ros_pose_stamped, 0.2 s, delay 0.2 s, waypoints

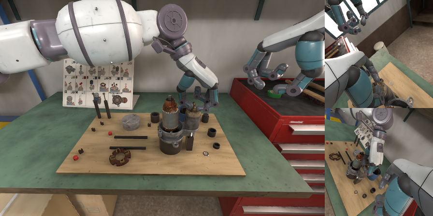R 570 -240 296, 0 0 -100, 84 54 0, 7, tips 24 39 134, 26 78 136, 9 54 93. L 652 -93 193, 0 9 -100, 24 97 8, 1, tips 24 -42 133, 28 -73 135, 9 -56 81. Base. Camera 257 2 436, 86 2 -52, 2 -100 0
right_pose: {position: {x: 0.5704, y: -0.2395, z: 0.2962}, orientation: {x: -0.482, y: -0.876, z: -0.001, w: 0.000}}
right_gripper: {position: 0.0066}
right_thumb: {thumb_x: 0.0241, thumb_y: 0.0390, thumb_z: 0.1335}
right_index: {index_x: 0.0262, index_y: 0.0776, index_z: 0.1357}
right_middle: {middle_x: 0.0088, middle_y: 0.0543, middle_z: 0.0925}
left_pose: {position: {x: 0.6517, y: -0.0930, z: 0.1929}, orientation: {x: -0.121, y: -0.992, z: -0.043, w: 0.008}}
left_gripper: {position: 0.0014}
left_thumb: {thumb_x: 0.0237, thumb_y: -0.0424, thumb_z: 0.1332}
left_index: {index_x: 0.0277, index_y: -0.0727, index_z: 0.1352}
left_middle: {middle_x: 0.0090, middle_y: -0.0557, middle_z: 0.0810}
base: {forward: 0.0000, left: 0.0000, turn_left: 0.000}

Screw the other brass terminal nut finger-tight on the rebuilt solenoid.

right_pose: {position: {x: 0.5703, y: -0.2386, z: 0.2968}, orientation: {x: -0.480, y: -0.877, z: 0.001, w: -0.001}}
right_gripper: {position: 0.0072}
right_thumb: {thumb_x: 0.0242, thumb_y: 0.0390, thumb_z: 0.1335}
right_index: {index_x: 0.0260, index_y: 0.0775, index_z: 0.1356}
right_middle: {middle_x: 0.0088, middle_y: 0.0544, middle_z: 0.0927}
left_pose: {position: {x: 0.6520, y: -0.0906, z: 0.1946}, orientation: {x: 0.213, y: -0.976, z: -0.033, w: -0.009}}
left_gripper: {position: 0.0045}
left_thumb: {thumb_x: 0.0247, thumb_y: -0.0408, thumb_z: 0.1331}
left_index: {index_x: 0.0277, index_y: -0.0747, index_z: 0.1352}
left_middle: {middle_x: 0.0090, middle_y: -0.0557, middle_z: 0.0812}
base: {forward: -0.0003, left: -0.0003, turn_left: 0.000}
